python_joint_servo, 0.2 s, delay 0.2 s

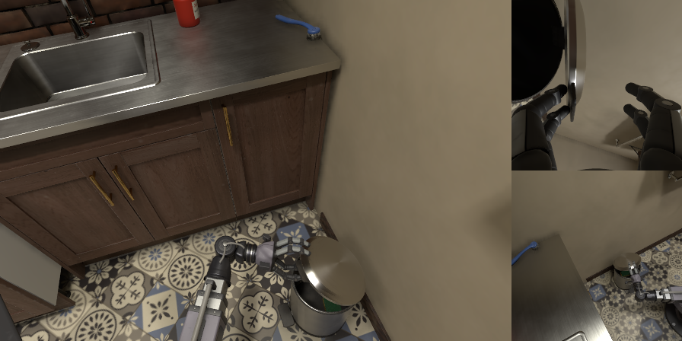R joints -62 24 24 -84 -87 70, 517 368 508, 91 -41 -10, 23 27 93, 85, tips 18 -51 147, 18 50 146, -18 51 146, -18 -51 146. Torso joints 204. Camera 324 18 1410, 13 64 -76, 96 -29 -7
arm.servo_j([-1.091, 0.024, 0.024, -1.467, -1.516, 1.216])
arm.gripper.move(0.085)
arm.move_thumb(0.018, -0.051, 0.147)
arm.move_index(0.018, 0.050, 0.146)
arm.move_middle(-0.018, 0.051, 0.146)
arm.move_ring(-0.018, -0.051, 0.146)
torso.move(0.204)

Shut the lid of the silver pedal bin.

arm.servo_j([-1.110, 0.004, 0.004, -1.305, -1.506, 1.487])
arm.move_middle(-0.018, 0.051, 0.147)
arm.move_ring(-0.018, -0.050, 0.147)
